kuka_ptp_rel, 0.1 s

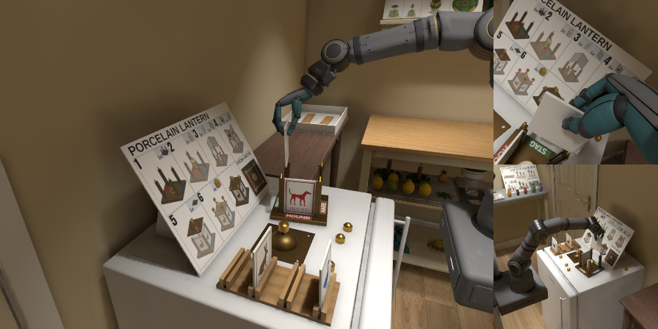R joints 51 25 52 89 7 42 -15, 568 2 222, -4 29 -96, 99 15 1, 1, tips 12 32 104, 19 45 106, 4 47 105. Torso joints 542. Base. Camera 344 728 459, 39 -83 -40, -91 -41 -3

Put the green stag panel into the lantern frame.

PTP_REL {A1 0.81, A2 -0.58, A3 0.32, A4 1.55, A5 1.15, A6 -1.92, A7 0.38}
GRIP(0.0)
